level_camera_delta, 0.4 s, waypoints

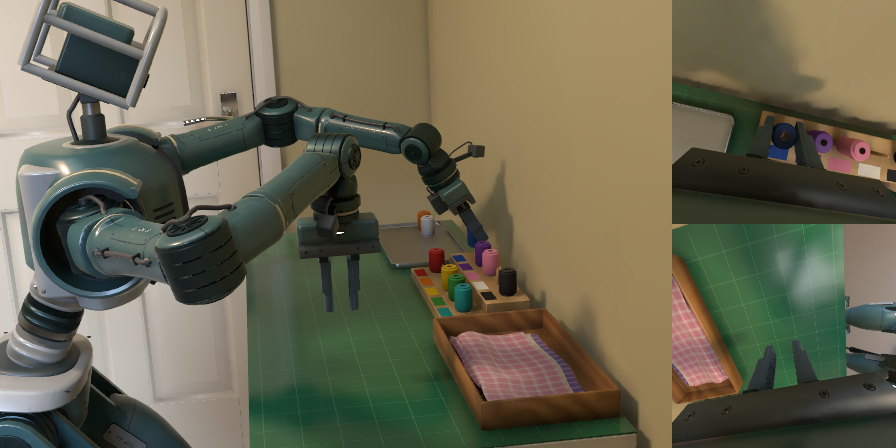R -19 450 1288, 0 100 0, -100 0 -10, 24. L 241 496 1765, 49 87 5, 12 0 -99, 28. Base. Camera 582, -1 25 97, 100 6 0

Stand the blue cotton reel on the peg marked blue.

R499500501499500499500 L500512500500500500473 B500500500
